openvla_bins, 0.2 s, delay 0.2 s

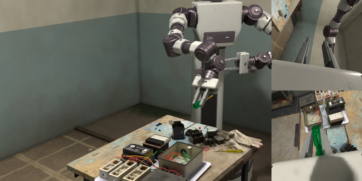R 260 66 1549, -43 81 -40, -81 -14 57, 22. L 460 -132 1905, -95 12 -29, -3 -95 -30, 36. Camera 1365, -4 -95 -30

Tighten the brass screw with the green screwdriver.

124 127 155 127 101 120 0 101 148 122 128 128 128 89
